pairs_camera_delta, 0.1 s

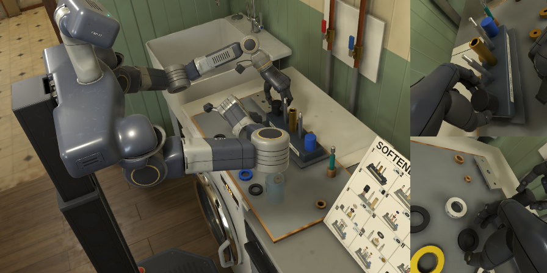R 149 -3 1444, 15 75 64, 47 -62 63, 51, tips 15 14 125, 24 80 125, 6 80 125, -10 40 66, -21 39 59. L 261 -119 1459, 14 75 64, -74 -35 57, 36, tips 17 -21 124, 24 -73 126, 6 -72 125, -10 -40 62, -21 -40 56. Base. Camera 1839, -15 -75 -64

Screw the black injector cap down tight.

R: position x=+0 y=+0 z=+0 grip=+1 thumb thumb_x=+0 thumb_y=+0 thumb_z=+0 index index_x=+0 index_y=+1 index_z=+0 middle middle_x=+0 middle_y=+1 middle_z=+0 ring ring_x=+0 ring_y=+0 ring_z=+0 little little_x=-1 little_y=+0 little_z=+0 | L: position x=+0 y=+1 z=+0 rotation rx=-2.5 ry=-12.8 rz=-10.7 grip=+5 thumb thumb_x=-1 thumb_y=+3 thumb_z=+0 index index_x=+0 index_y=-3 index_z=+0 middle middle_x=+0 middle_y=-3 middle_z=+0 ring ring_x=+0 ring_y=+0 ring_z=+0 little little_x=+0 little_y=+0 little_z=+0 | base forward=+0 left=+0 turn_left=+0.0
